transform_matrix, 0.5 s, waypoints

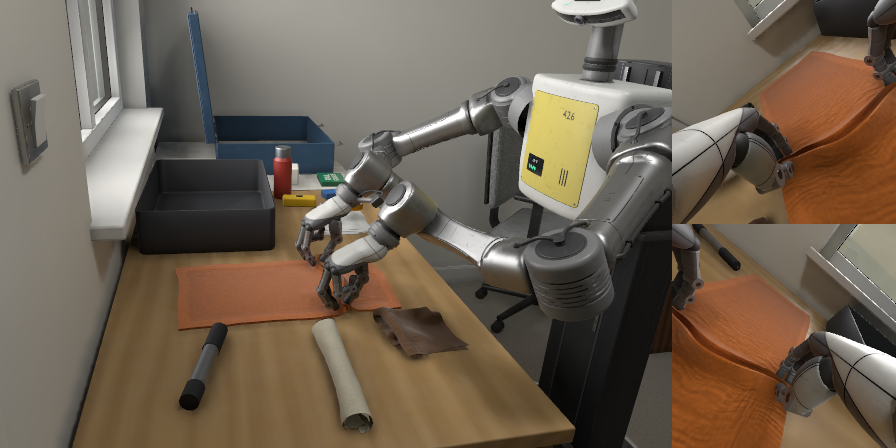R 616 -101 16, 1 0 -100, 100 1 1, 6, tips 18 45 129, 25 69 134, 7 67 132, -11 44 66. L 614 103 16, 2 0 -100, -100 -1 -2, 8, tips 18 -43 130, 25 -68 134, 6 -68 133, -11 -44 64. Base. Camera 885 1021 551, -24 -90 -36, -97 24 5
right matrix: -0.014 1.000 0.006 0.616 1.000 0.014 0.002 -0.101 0.002 0.006 -1.000 0.016; gripper: 0.006; thumb: 0.018 0.045 0.129; index: 0.025 0.069 0.134; middle: 0.007 0.067 0.132; ring: -0.011 0.044 0.066
left matrix: 0.012 -1.000 0.020 0.614 -1.000 -0.012 0.000 0.103 0.001 -0.020 -1.000 0.016; gripper: 0.008; thumb: 0.018 -0.043 0.130; index: 0.025 -0.068 0.134; middle: 0.006 -0.068 0.133; ring: -0.011 -0.044 0.064
base: 0.000 0.000 0.000

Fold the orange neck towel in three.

right matrix: -0.013 1.000 0.003 0.619 1.000 0.013 0.001 -0.101 0.001 0.003 -1.000 0.013; gripper: 0.007; thumb: 0.016 0.041 0.132; index: 0.025 0.065 0.134; middle: 0.007 0.064 0.134; ring: -0.011 0.045 0.061
left matrix: 0.011 -1.000 0.015 0.617 -1.000 -0.011 0.002 0.103 -0.002 -0.015 -1.000 0.012; gripper: 0.018; thumb: 0.016 -0.038 0.133; index: 0.025 -0.070 0.134; middle: 0.006 -0.069 0.135; ring: -0.011 -0.044 0.070
